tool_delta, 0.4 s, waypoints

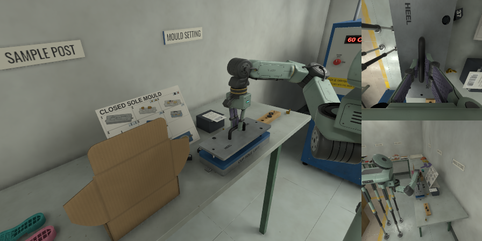R 209 400 718, 2 100 -1, -63 1 77, 13. Base. Camera 531, -4 44 90, 100 9 0

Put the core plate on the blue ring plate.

R501500519500500500487 B500500500
